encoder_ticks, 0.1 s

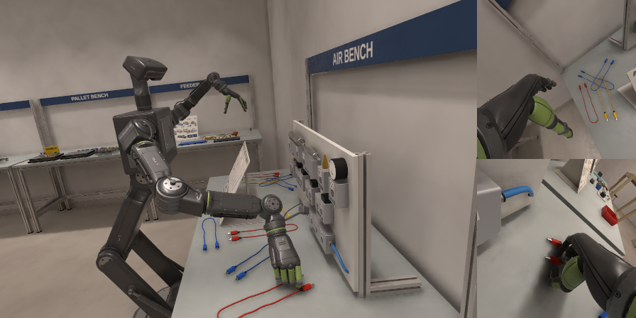R joints 42 51 -53 65 -154 76 -78, 513 -538 -5, 7 -2 -100, 12 -99 2, 15, tips 16 26 106, 17 69 107, 6 43 74, -10 41 66, -22 39 60. L joints 106 87 -69 105 89 -91 18, 404 449 412, -1 -1 -100, -100 1 1, 96, tips 15 12 123, 21 -106 124, 4 -106 125, -13 -107 122, -28 -104 102. Torso joints 460. Base. Camera 399 -1228 554, 0 97 -25, 99 -2 -11
2525,2629,1441,2792,296,2915,1165,15,16,26,106,17,69,107,6,43,74,-10,41,66,-22,39,60,3253,3034,1265,3239,3065,1017,2250,96,15,12,123,21,-106,124,4,-106,125,-13,-107,122,-28,-104,102,460,0,0,2048

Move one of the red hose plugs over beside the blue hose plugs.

2524,2625,1438,2787,292,2911,1167,9,18,30,107,17,64,107,6,43,75,-10,41,66,-21,39,60,3253,3033,1265,3239,3064,1017,2250,96,15,12,123,21,-106,124,4,-106,125,-13,-107,122,-28,-104,102,460,0,0,2048
